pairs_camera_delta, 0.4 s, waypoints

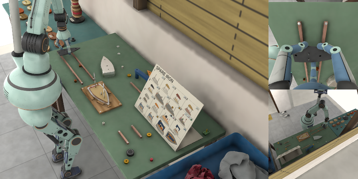R -481 -288 2241, 1 78 63, 100 -2 1, 58, tips 0 -26 147, 15 13 148, -56 34 147. Base. Camera 1246, 0 -78 -63

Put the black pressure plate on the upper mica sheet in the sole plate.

position x=+108 y=+1 z=-111 rotation rx=-0.3 ry=+17.9 rz=+14.1 grip=-15 thumb thumb_x=+0 thumb_y=+6 thumb_z=-2 index index_x=-12 index_y=+5 index_z=-4 middle middle_x=+25 middle_y=-16 middle_z=-1
